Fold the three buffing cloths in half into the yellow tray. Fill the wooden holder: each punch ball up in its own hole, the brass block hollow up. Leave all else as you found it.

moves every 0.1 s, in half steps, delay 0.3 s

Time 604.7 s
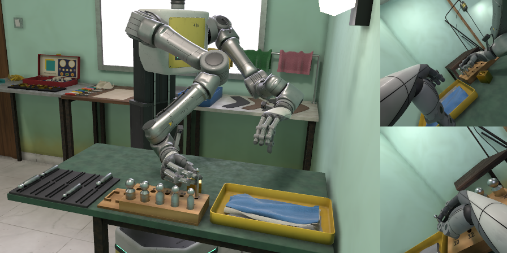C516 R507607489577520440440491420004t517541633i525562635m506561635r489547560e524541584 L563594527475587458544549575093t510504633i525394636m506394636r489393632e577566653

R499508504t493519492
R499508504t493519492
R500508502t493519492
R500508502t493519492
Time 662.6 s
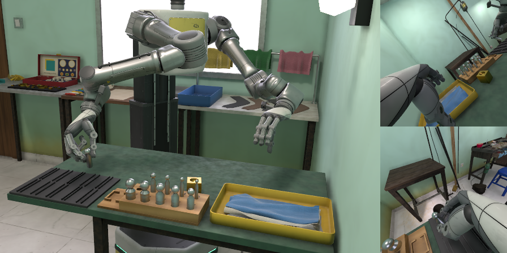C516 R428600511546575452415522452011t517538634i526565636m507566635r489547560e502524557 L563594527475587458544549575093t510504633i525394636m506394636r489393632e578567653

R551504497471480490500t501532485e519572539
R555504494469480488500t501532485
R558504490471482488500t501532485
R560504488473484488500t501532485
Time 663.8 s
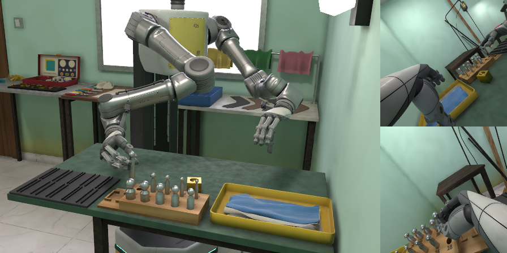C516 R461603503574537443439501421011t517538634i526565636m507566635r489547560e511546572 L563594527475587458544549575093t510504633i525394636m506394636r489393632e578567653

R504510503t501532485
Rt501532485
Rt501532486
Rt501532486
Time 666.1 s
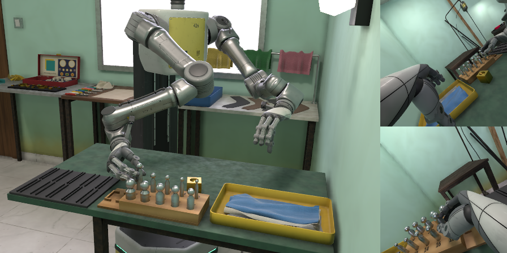C516 R465611501575534444440501420011t516538634i526565635m507565635r489547560e510550574 L563594527475587458544549575093t510504633i525394636m506394636r489393632e578566653

R499506504t500532486
R499506504t500532486
R500506502t500532486
Rt500532486
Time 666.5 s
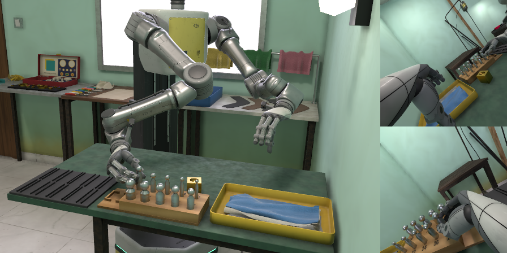C516 R465613501575534444440501420011t516538634i526565635m507565635r489547560e510552575 L563594527475587458544549575093t510504633i525394636m506394636r489393632e578566653

Rt500532486
Rt500532486
Rt500532486
R499498504t500526489i497485494m499488494
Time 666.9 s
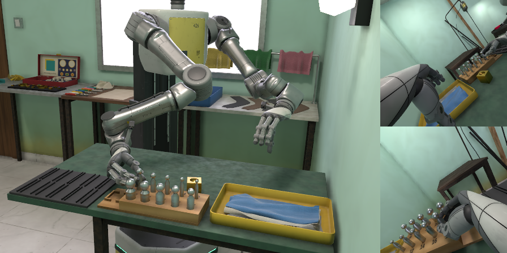C516 R465615501575534444440501420011t516538634i526565635m507565635r489547560e509553575 L563594527475587458544549575093t510504633i525394636m506394636r489393632e578566653

Rt499510497i499494498m500495498
Rt500499500i500501500m500501500
hold
Ri500501500m500501500
Rt500500499i500501500m500501500
Rt500498500i500503500m500502500
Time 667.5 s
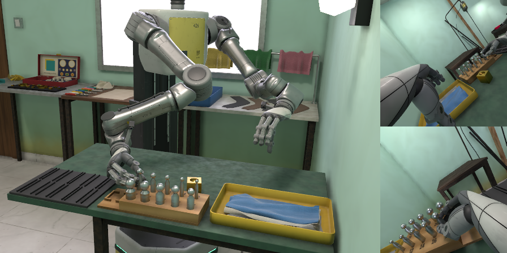C516 R465615502575535444440501420013t516536634i526565636m507566635r489547560e509553575 L563594527475587458544549575093t510504633i525394636m506394636r489393632e578566653

Rt499493500i500506500m500506500r500499503
Rt499492500i500507500m500507500r500498506
Rt499494500i500505500m500505500r500497507
Ri500502500m499501500r500498507
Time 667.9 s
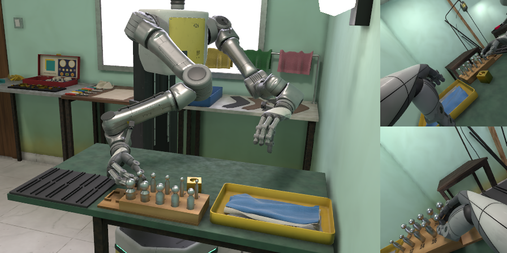C516 R465615502575534444440501420017t516535634i526567636m507568635r489547560e509553575 L563594527475587457544549575093t510504633i525394636m506394636r489393632e578566653

Rr500499505
hold
hold
R493488509t499497500i500503500m500504500r500500501
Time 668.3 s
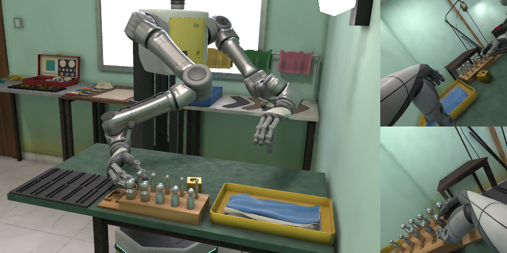C516 R465615502575534444440501420030t515528634i526574636m507574635r489544568e509553575 L563594527475587458544549575093t510504633i525394636m506394636r489393632e578566653

R484478516500500502500t499494500i500507500m500507500e499492494
R476468525501498506500t498491500i500510500m500510500e501490494
R479462531503494510500t498489500i500511500m500511500e504492499
R495460536505490519500t499491500i500509500m500509500e517488508
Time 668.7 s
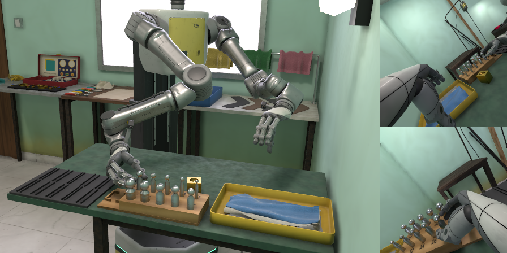C516 R464614502575535444440501420033t515526634i526575636m506575635r489543571e509553575 L563594527475587458544549575093t510504633i525394636m506394636r489393632e578566653

R511462534509486525500i500505500
R522468529510486530500
R525474526510484530500
R525478522510484532500
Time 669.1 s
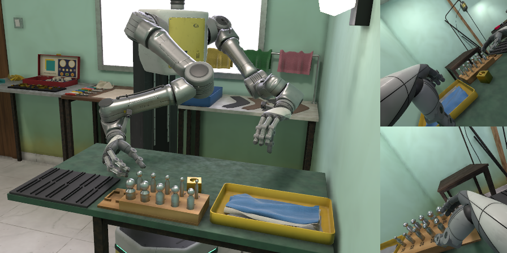C516 R462607509574544448444497417057t513514634i526588636m506588635r489543571e511551575 L562594527475587458544549575093t510504633i525394636m506394636r489393632e578566653

R526482520510484532500e532484529
R528486516508484531500e532468519
R530488514510484530500e531456510
R533492511510486530500e529448508
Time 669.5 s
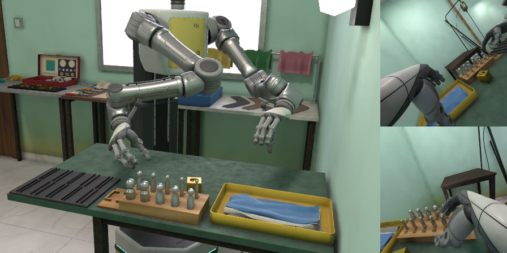C516 R466603514567563460454493412059t512513634i526588636m506589635r489543571e518548581 L563594527475587458544549575093t510504633i525394636m506394636r489393632e578566653

R535494509510486532500e533444513
R538496505510484532500e532442515
R542496504512484532500e532442519
R544496502512486532500e531438523
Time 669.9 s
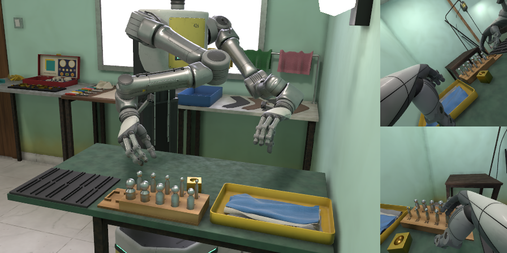C516 R472602516555578471465490407059t512513634i526588636m506589635r489543571e524540584 L563594527475587458544549575093t510504633i525394636m506394636r489393632e578566653

R548496501510486532500e534438529
R553496499510484532500e529436526
R557500498512484532500e527434526
R563500495512486532500e521428523
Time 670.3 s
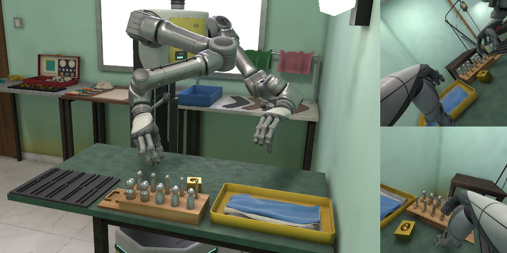C516 R480603517539591483477491403059t512513634i526588636m506589635r489543571e531528587 L563594527475587458544549575093t510504633i525394636m506394636r489393632e578566653

R569504496510486532500e518420519
R574508494508486529500e507420507
R574516492509488525500e495426491
R568524491507490521500e490446484
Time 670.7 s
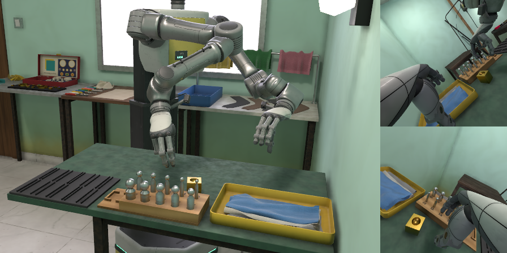C516 R489604517522597492488495401059t512513634i526588636m506589635r489543571e536515592 L563594527475587457544549575093t510504633i525394636m506394636r489393632e578566653

R557534494504494515500e493484489
R537540497503496508500e499518496
R518546503e499538494
R506542503e499536492
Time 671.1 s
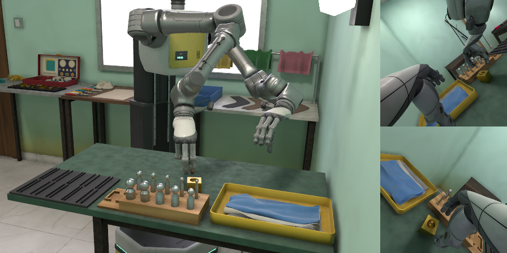C516 R505608515503600499498499400059t512513634i526588636m506589635r489543571e536501592 L563594527475587457544549575093t510504633i525394636m506394636r489393632e578567653

R499536504e497530492
R497526504e497524494
R497518504e495516491
R500508502
